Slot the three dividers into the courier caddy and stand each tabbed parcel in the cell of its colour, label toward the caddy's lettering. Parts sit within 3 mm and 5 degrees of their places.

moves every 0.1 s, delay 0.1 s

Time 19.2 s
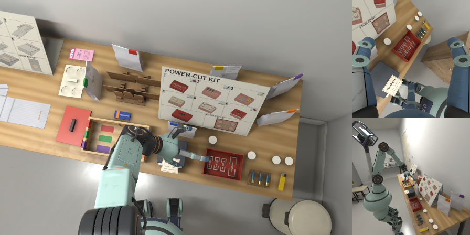C578 R512740271574567495503489401142t500418647i571541647m429541647e471630222

hold
B500501500
B501503500
B502506500
B503508500
B503511500
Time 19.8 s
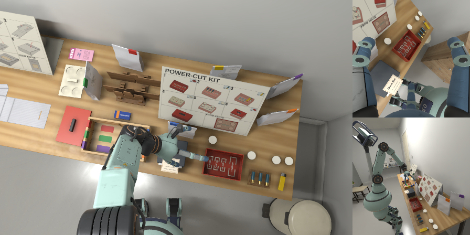C578 R511740271574567495503489401142t500418647i571541647m429541647e470630222

B504514500
B505517500
B506520500
B507522500
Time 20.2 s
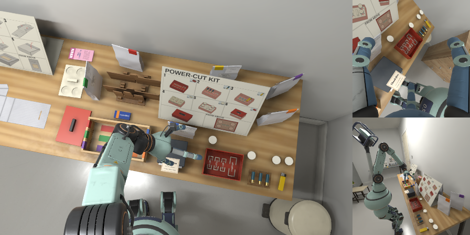C578 R505740273574567495503489401142t500418647i571541647m429541647e464630223

B507524500
B508526500
B509529500
B509531500
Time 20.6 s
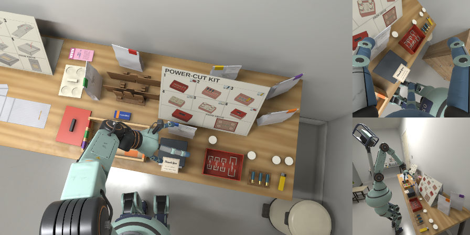C578 R495740275574567495503489401142t500418647i571541647m429541647e453630226

B510533500
B510533500
B510535500
B511537500
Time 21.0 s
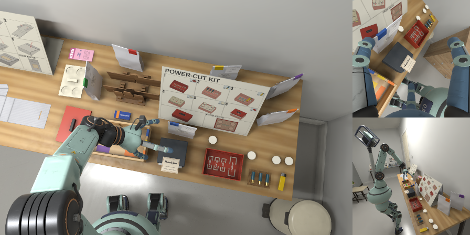C578 R480740279574567495503489401142t500418647i571541647m429541647e439630229

B512538500
B512538500
B512539500
B512540500
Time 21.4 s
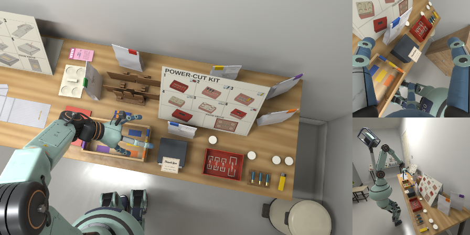C578 R464740283574567495503489401142t500418647i571541647m429541647e423630233

B512540500
B512540500
B512540500
B511539500
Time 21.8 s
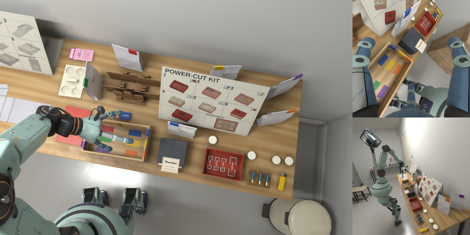C578 R446740287574567495503489401142t500418647i571541647m429541647e405630238

B511538500
B511537500
B511537500
B511536500
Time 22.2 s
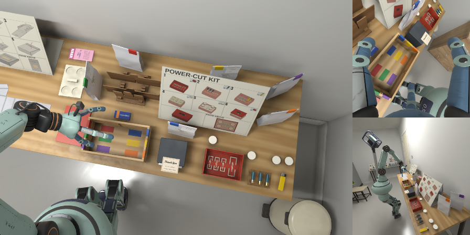C578 R429740291574567495503489401142t500418647i571541647m429541647e388630241

B511535501
B510532501
B509530500
B509529499
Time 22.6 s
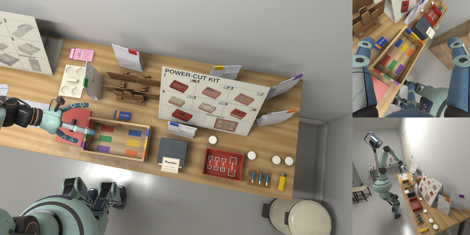C578 R413740295574567495503489401142t500418647i571541647m429541647e372630245

B508527500
B507525500
B507523500
B506520500
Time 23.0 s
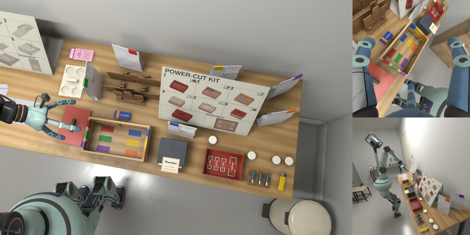C578 R401740297574567495503489401142t500418647i571541647m429541647e360630248

B505517500
B504514500
B504512500
B503509500
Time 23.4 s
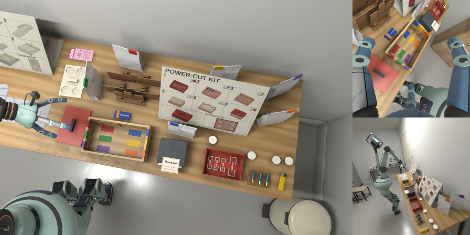C578 R394740299574567495503489401142t500418647i571541647m429541647e352630250

B502506500
B501503500
hold
hold
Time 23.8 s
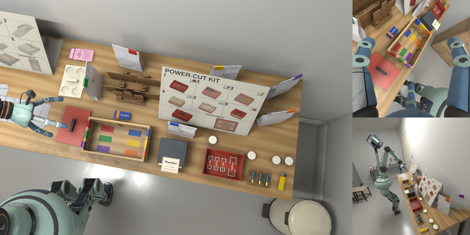C578 R391740300574567495503489401142t500418647i571541647m429541647e349630251

hold
hold
R502500502502504501500t500504500i496498500m504498500
R504499503504509502500t500512500i490494500m510494500
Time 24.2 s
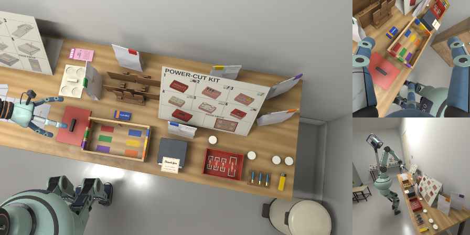C578 R391740300574567494502489401142t500418647i571541647m429541647e349630251

R506499504506512503500i490494500m510494500
R506499505507514503500t500509499i491495499m509495499
R506499506507515503500t500506500i491495500m509495500
R507500506507515503500t500506500i490495500m510495500
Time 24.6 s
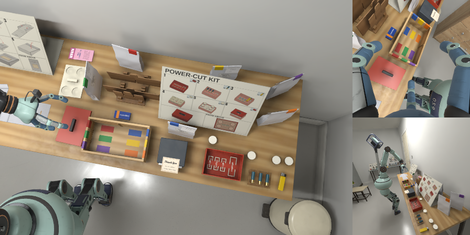C578 R393740302569571487484498401118t500432647i558533647m442533647e351630252

R507501505508516504500t500506500i490494500m510494500
R506502504508516504500t500507500i490494500m510494500
R506502504508516504500t500507500i490494500m510494500
R506502505508515504500t500508500i490494500m510494500
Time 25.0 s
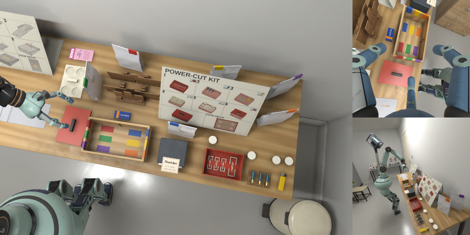C578 R396741304560577479458508410091t500441647i544526647m456526647e354632255

R506502506508516504500t500508500i490494500m510494500
R506502506508516504500t500509500i490494500m510494500
R505503504508516505500t500509500i489494500m511494500
R504503502508516505500t500511500i489494500m511494500
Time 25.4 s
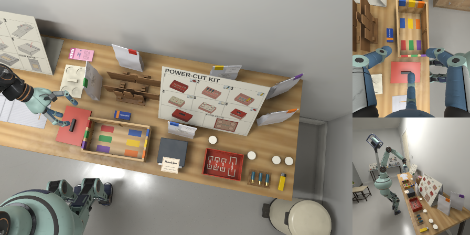C578 R398741306551583476439515422069t500451647i534520647m466520647e356633256

R504503502508516504500t500512500i489494500m511494500
R504503502508515504500t500512500i489494500m511494500
R504502502508515504500t500512500i489493500m511493500
R505502503508516504500t500513500i495497500m505497500
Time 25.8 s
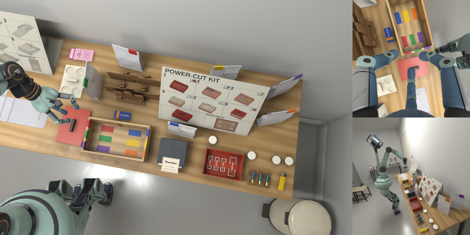C578 R399743307539589476422518441039t500465647i521512647m479512647e359633256

R505501504508516504500t500513500i495497500m505497500
R505501504507516504500t500513500
R505501504507516504500t500506497i489494495m511494495
R504502504507516504500t500504499i498499499m502499499
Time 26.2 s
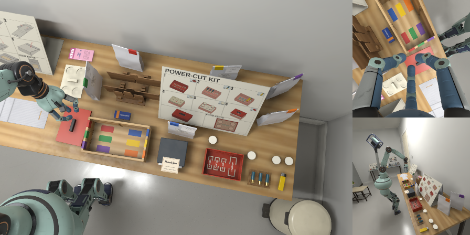C578 R401744308528593478409519464019t500482647i515508647m485508647e362633256

R503502502507517504500t500502500
R503503500507516504500
R502503501507516505500i502501501m498501501
R502503501506517505500
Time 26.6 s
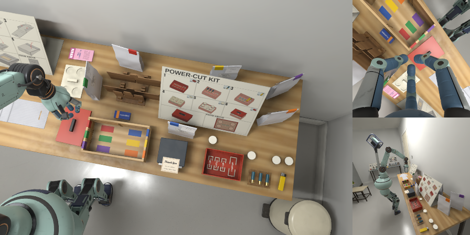C578 R402745309517597483402515489014t500484646i513508646m487508646e365633256

R503502501506517504500
R504502502506517504500
R504501503506517504500
R504501503506516504500
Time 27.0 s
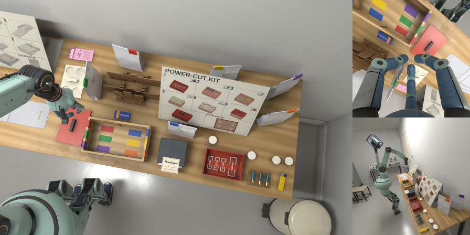C578 R403746310507599489402508516015t500484646i513508646m487508646e367633255

R505500503506516504500
R505500503506517504500
R504501503506517504500
R502502503505517505500
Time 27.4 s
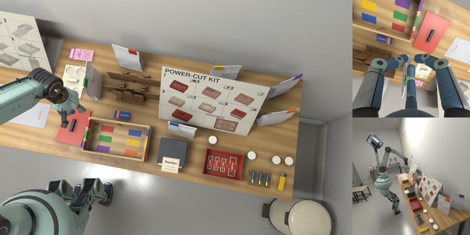C578 R405746312499600497409500540015t500484646i513508646m487508646e370633254

R502502502504517505500
R501503501504517505500
R501503501504517505500
R501502502504517504500
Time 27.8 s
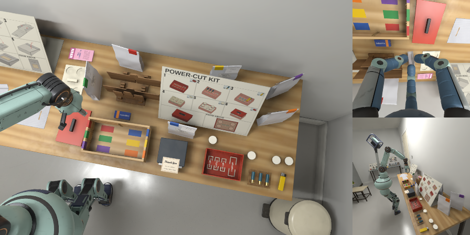C578 R405747313491600505422490562015t500484646i513508646m487508646e372633253

R502502502504517504500
R503502502504517505500
R504501502504517505500
R505501502504517505500
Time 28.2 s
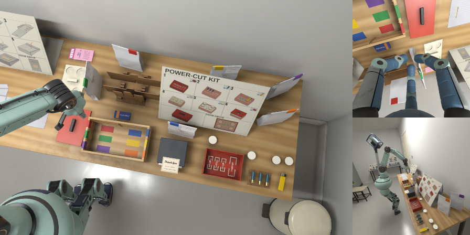C578 R406748314487598514442481579015t500484646i513508646m487508646e373633252

R505501502504517505500
R505501501503517504500
R504500501503516504500
R503500502503515504500
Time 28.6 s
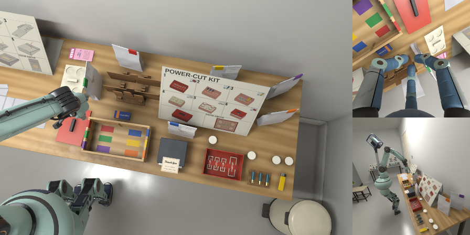C578 R408748315485596522465474590015t500484646i513508646m487508646e375632251

R502501502502513504500
R501501502502511504500
R500501502502510503500
R500501502502510503500
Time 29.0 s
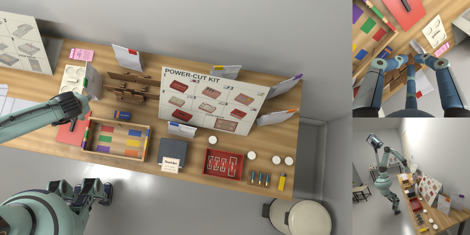C578 R409749316484594529485469594015t500484646i513508646m487508646e375632250

R500501502502510503500
R500502502501510503500
R500501502501506502500
hold
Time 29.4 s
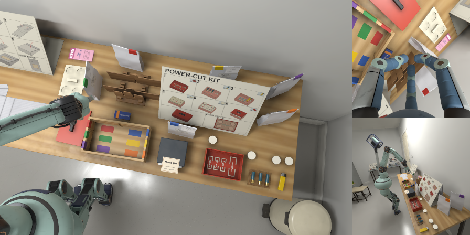C578 R409749317484593533500467594015t500484646i513508646m487508646e376632250

hold
hold
R502500500500505501500
R503501500501510503500
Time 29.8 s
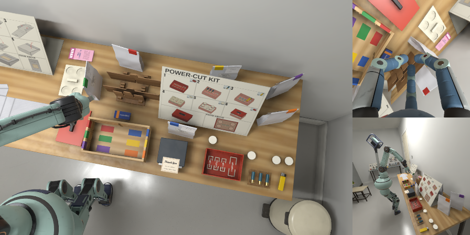C578 R409749317485593534501466594015t500484646i513508646m487508646e376632250

R502501501502511504500
R502501501501511504500
R502501501501511504500
R501501501502511503500
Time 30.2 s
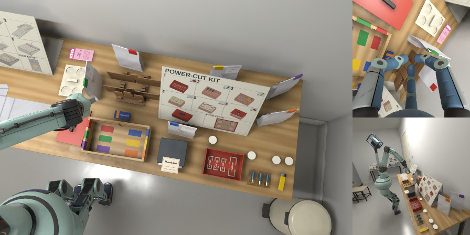C578 R410749318485591538519465592015t500484646i513508646m487508646e376632249

R502501501502513504500
R503501501501515505500
R505502500501516505500
R505502500502516505500
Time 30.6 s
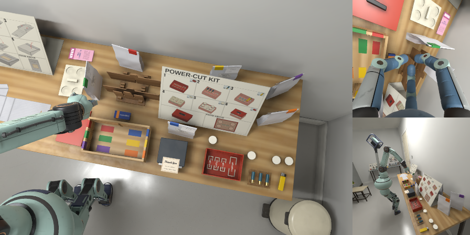C578 R412750319488590543539465585015t500484646i513508646m487508646e376632249

R504502501502517505500
R504502503502517505500
R503502504502517506500
R502502504502517505500
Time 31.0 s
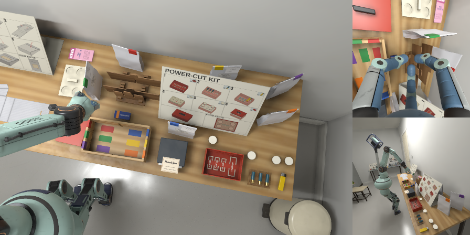C578 R414751319492587548562467571015t500484646i513508646m487508646e377632249

R502501504501517505500
R503501503501517505500
R503502503502517505500
R503503502502517505500
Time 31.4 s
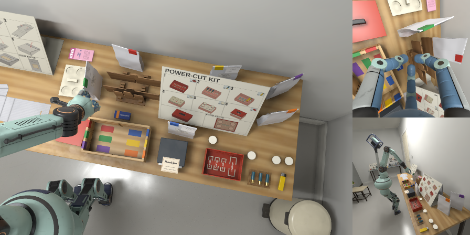C578 R415751321498586551580471552015t500484646i513508646m487508646e376632249

R503503501501517506500
R503502501501517506500
R504502502501517505500
R504503503501517504500
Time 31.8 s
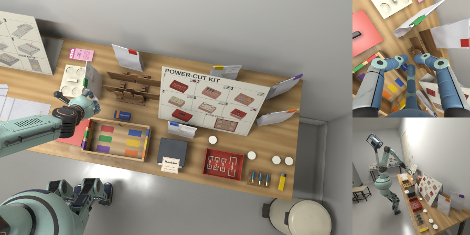C578 R416752322504585553593478529015t500484646i513508646m487508646e376632250

R505503504501518504500
R505503504501518504500
R505503504501517503500
R504503504500517503500
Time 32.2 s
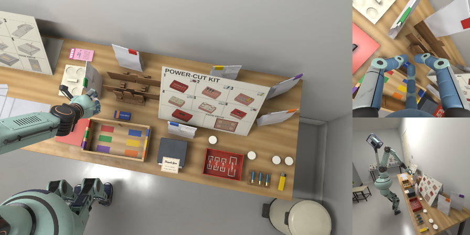C578 R419754323513585552599484503015t500484646i513508646m487508646e375633251

R504503504500517503500
R505503504501517503500
R506504505501518502500
R506505507500518500500
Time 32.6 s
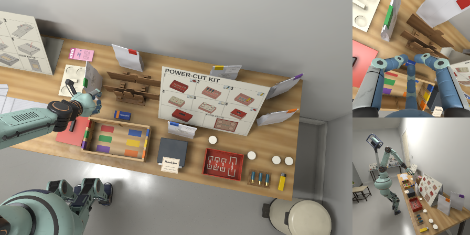C578 R421755325521585548597489477015t500484646i513508646m487508646e374634253

R507504508500518500500
R506504507501518500500
R507504507501518499500
R508504508501518497500
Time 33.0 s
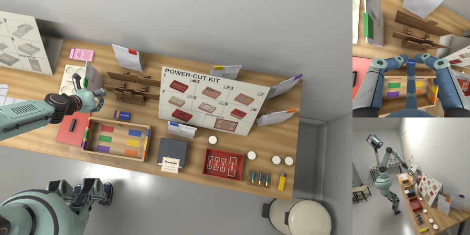C578 R424758328533585541587489451015t500484646i513508646m487508646e374636257

R508504508501517496500
R508505508502517497500
R508504508503518497500
R508504508503518497500
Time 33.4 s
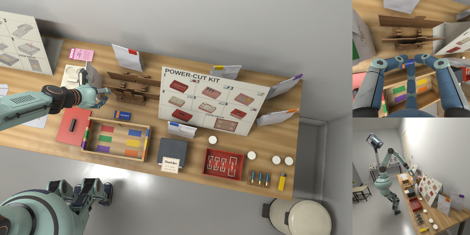C578 R428760331547582532570488430015t500484646i513508646m487508646e373639263

R506504507503517498500
R506505507503517498500
R507505507503518498500
R507504507503518498500
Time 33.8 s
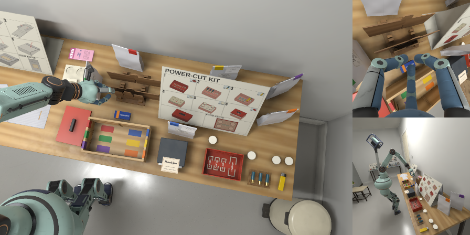C578 R432761334556580522549489413015t500484646i513508646m487508646e373644269

R507504507503517498500
R507505506503517498500
R505506506504517498500
R504506506504517498500
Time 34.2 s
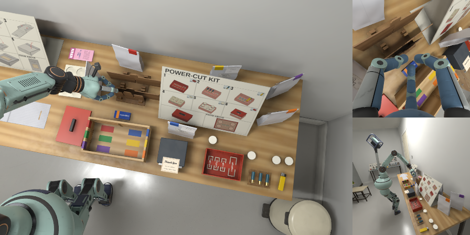C578 R435763336563577510524493403015t500484646i513508646m487508646e373650275

R505506505503518499500
R507506505503517499500
R505506505503516500500
R503506504502514500500
